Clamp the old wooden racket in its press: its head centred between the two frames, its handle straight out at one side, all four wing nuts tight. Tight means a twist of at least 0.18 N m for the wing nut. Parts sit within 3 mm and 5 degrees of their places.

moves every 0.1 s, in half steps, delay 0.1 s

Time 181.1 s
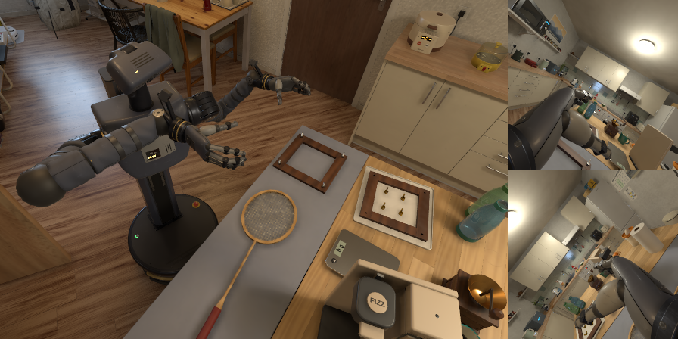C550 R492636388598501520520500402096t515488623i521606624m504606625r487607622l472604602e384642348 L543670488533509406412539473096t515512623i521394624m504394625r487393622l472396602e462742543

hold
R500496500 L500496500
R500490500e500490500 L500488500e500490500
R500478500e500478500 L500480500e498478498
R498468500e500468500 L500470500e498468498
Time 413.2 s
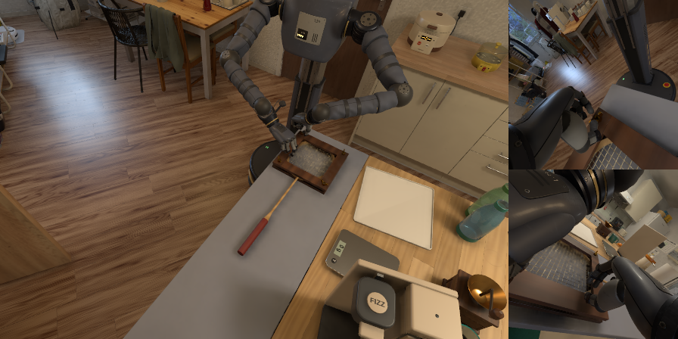C550 R546727467523595477567467433015t515532624i524562625m506562626r490540566l479539560e477679560 L563730502501600499553499415005t517467606i518438608m507456574r490460566l479461560e648663491

L502498500500406502500
L502498500500412502500e553506535
L500498502500416502500e545536547
L500500502498416500500e534562557
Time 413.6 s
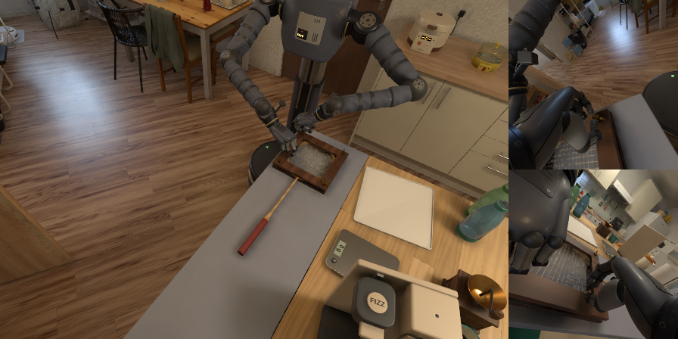C550 R546727467523595477567467433015t515532624i524562625m506562626r490540566l479539560e477679560 L564729502501600500596499472005t517467606i518438608m507456574r490460566l479461560e663662498

L502500500498412498500e519576562
L504500499498410500500
L502502500498402500500
L500500500498390498500
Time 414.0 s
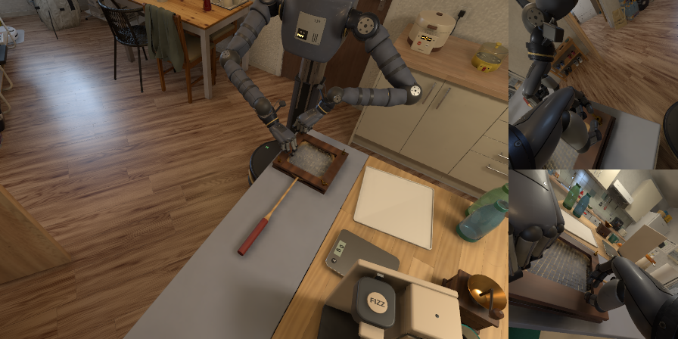C550 R546727467523595477567467433015t515532624i524562625m506562626r490540566l479539560e477679560 L564729502500600501593499537005t517467606i518438608m507456574r490460566l479461560e667676510

L502500500498388498500
L502504500498396498500
L501510504498414498500
L501514504499434496500
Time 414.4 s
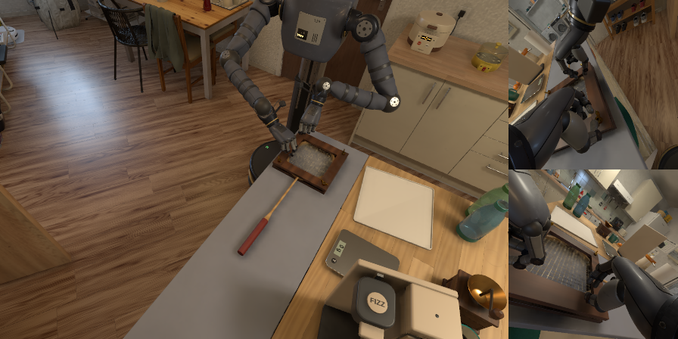C550 R546727467523595477567467433015t515532624i524562625m506562626r490540566l479539560e477679560 L565729502499600501537499593005t517467606i518438608m507456574r490460566l479461560e654696521

L500518502499478496500
L500516500500530498500
L502510498500572498500
L502504498500598500500e586416448
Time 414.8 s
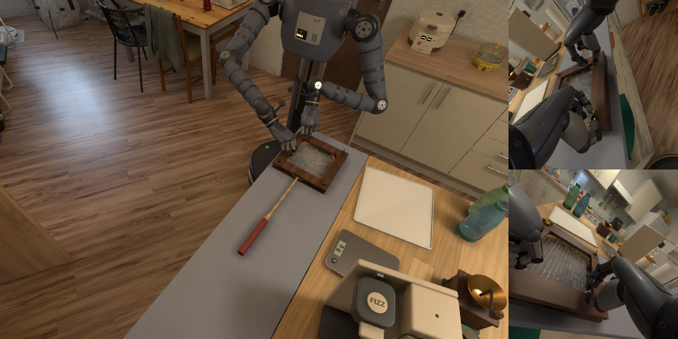C550 R545727467523594477567467433015t515532624i524562625m506562626r490540566l479539560e477679560 L564733503500600501521499598005t517467606i518438608m507456574r490460566l479461560e650701525

L500502498500612500500i500501500
L498500498500616500500t499500500
L498498498502606502500
L500498498502594502500
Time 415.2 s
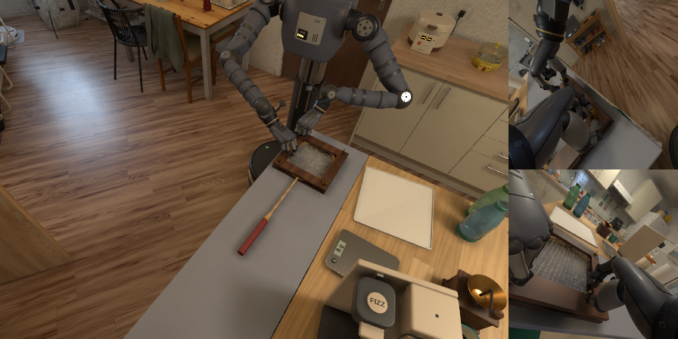C550 R546727467523595477567467433015t515532624i524562625m506562626r490540566l479539560e477680560 L564734502502600500585499552006t518468606i518438608m507456574r490460566l479461560e665682513

L500498498500586502500
L498498498500582502500
L498500498502582502500
L498500498502584502500
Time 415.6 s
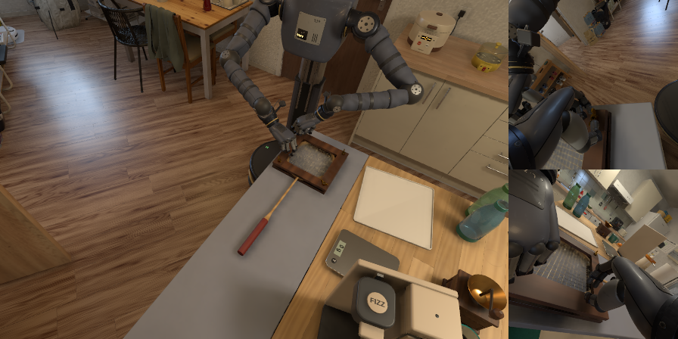C550 R546727467523595477567467433015t515532624i524562625m506562626r490540566l479539560e477680560 L564733502501600499599498488006t518468607i518438608m507456574r490460566l479461560e665670504

L496500501502592502500
L496500503500602500500
L496498503500612500500t499500500i500501500
L496498503502616500500
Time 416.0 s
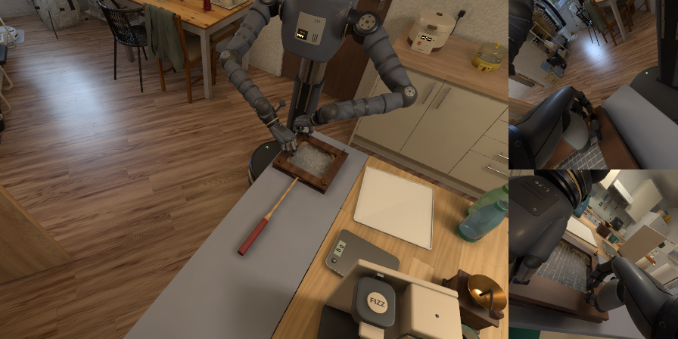C550 R546727467523595477567467433015t515532624i524562625m506562626r490540566l479539560e477680560 L564734502500600499569499427006t518468606i518438608m507456574r490460566l479461560e654670497

L499498504502612500500
L499498504500606500500i500502499e408494473
L498498502500588498500t498499500
L500498502502564498500
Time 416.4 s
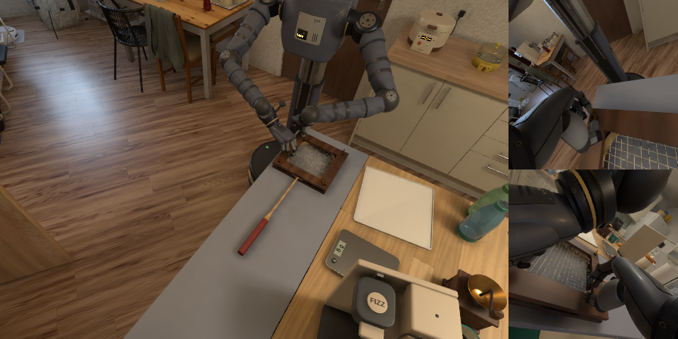C550 R545727467523595477567467433015t515532624i524562625m506562626r490540566l479539560e477679560 L564734503499600499492499400006t518468607i518438608m507456574r490460566l479461560e634671490

L500496502502516498500t499499499
L498492500500466500500
L500490498500426500500i500499500
L502488498500402500500e584496518
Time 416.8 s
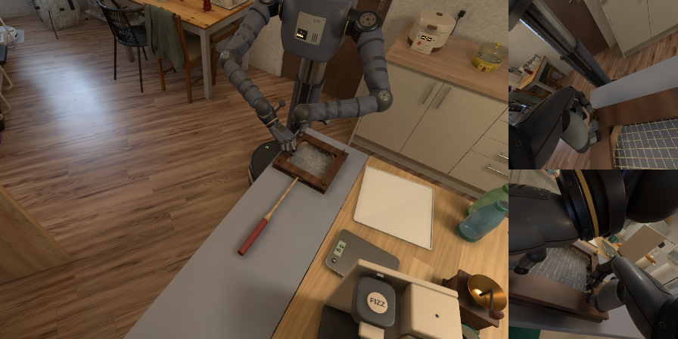C550 R545727467523595477567467433015t515532624i524562625m506562626r490540566l479539560e477679560 L563733503500600500479500402005t517468606i518439607m507456574r490460566l479461560e630671489

L502486498500390500500e598488524
L502484498500386500500t501501500
L502488500500390502500t501501501
L502494500498398502500
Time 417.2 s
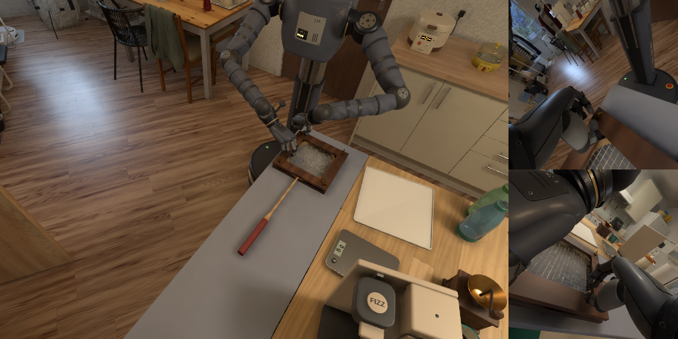C550 R546727467523595477567467433015t515532624i524562625m506562626r490540566l479539560e477679560 L564730502501600500556499417005t517467606i518438608m507456574r490460566l479461560e650669494

L500498500498402500500
L500500500500406502500e551518546
L500500502500408502500e540556566
L502500502498406500500e523576575
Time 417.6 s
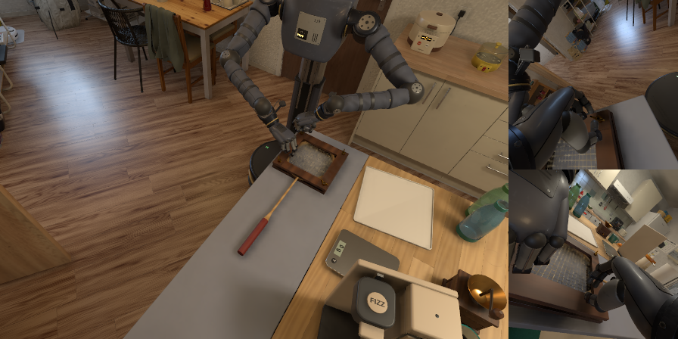C550 R546727467523595477567467433015t515532624i524562625m506562626r490540566l479539560e477679560 L564729502501600500598499479006t518468607i518438608m507456574r490460566l479461560e664669503

L502500500498402500500
L502500500498396500500e483580564
L500500500498390498500
L500500500498388498500
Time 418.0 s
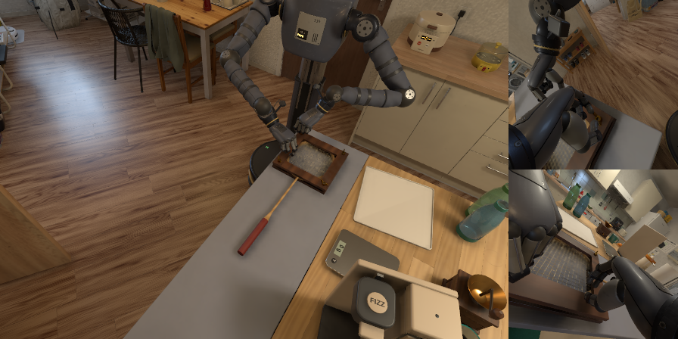C550 R546727467523595477567467433015t515532624i524562625m506562626r490540566l479539560e477679560 L564729502500600501586499551006t518468607i518438608m507456574r490460566l479461560e666685517

L502502500498392498500
L503508504498408498500
L501514504498430498500
L500514502499454496500
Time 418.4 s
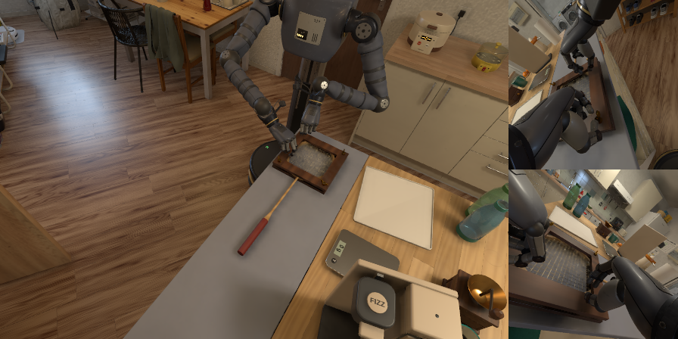C550 R545727467523595477567467433015t515532624i524562625m506562626r490540566l479539560e477679560 L565730502499600501525499597006t518468607i518438608m507456574r490460566l479461560e650704532

hold
L500500500500496498500
hold
hold
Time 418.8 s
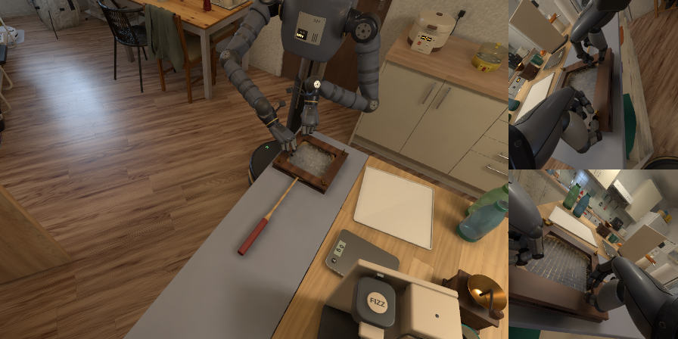C550 R545727467523595477567467433015t515532624i524562625m506562626r490540566l479539560e477679560 L565732503500600501504499600006t518468607i518438608m507456574r490460566l479461560e643708536

L498506500500528500500e533482482
L498512498500558500500
L502508498500584500500
L500502498500604502500e595414437
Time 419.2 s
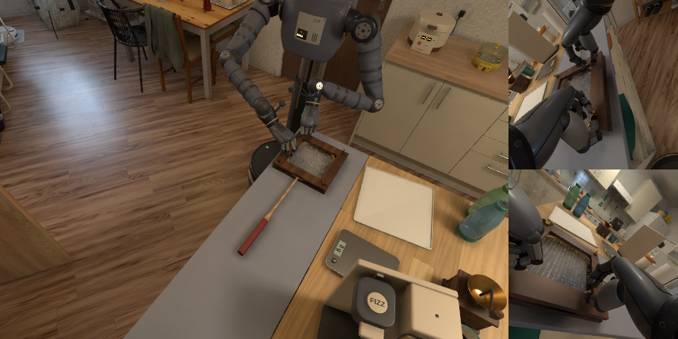C550 R545727467523594477567467433015t515532624i524562625m506562626r490540566l479539560e477679560 L565733502501600500525499597006t518468607i518438608m507456574r490460566l479461560e649705532

L500500498500612502500
L500500500502614502500
L498500498502604502500
L498498498500592502500t499499499i500501500
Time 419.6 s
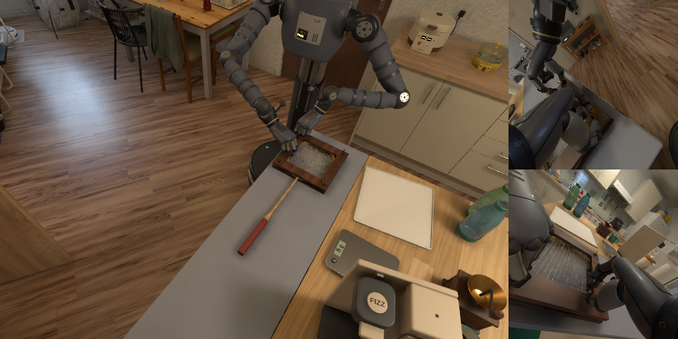C550 R546727467523595477567467433015t515532624i524562625m506562626r490540566l479539560e477679560 L564734502502600500588498547006t518468607i518438608m507456574r490460566l479461560e666685517

L498498498500588502500
L498498498502586502500t498499499
L498498498502586502500
L498498498502594502500i500501500
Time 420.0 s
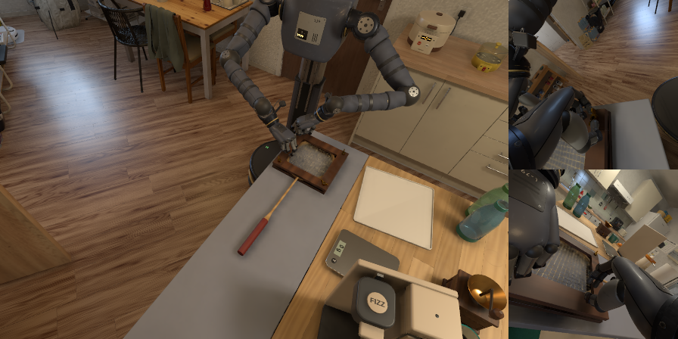C550 R546727467523595477567467433015t515532624i524562625m506562626r490540566l479539560e477679560 L564734502502600499598498481006t518468606i518438608m507456574r490460566l479461560e664674506

L496498501502604502500t499499500
L496498503502612502500
L496498503502616500500e403504458
L497500505500614500500i500502499
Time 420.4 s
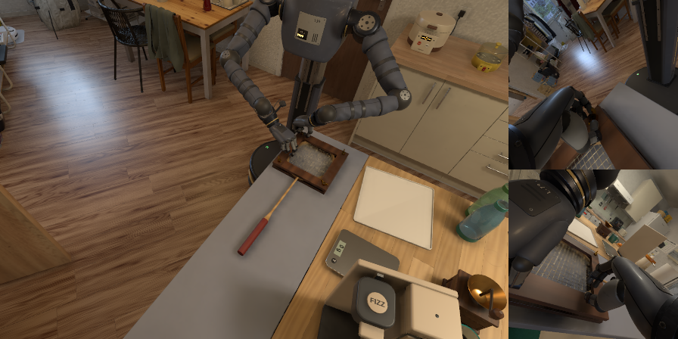C550 R546727467523595477567467433015t515532624i524562625m506562626r490540566l479539560e477679560 L564734502500600499557499418006t517468606i518438608m507456574r490460566l479461560e650675498

L499498504500608500500e407488466
L499498504502592498500
L500498502500572498500
L500496502500532500500
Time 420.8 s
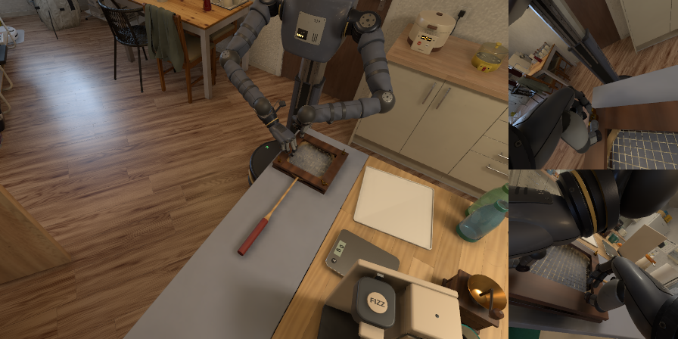C550 R545727467523595477567467433015t515532624i524562625m506562626r490540566l479539560e477679560 L564734503500600500482500402005t517468606i518439608m507456574r490460566l479461560e631673491

L498494500500480500500
L500492500500436500500
L502488500500406500500i500499500
L502486498500392500500
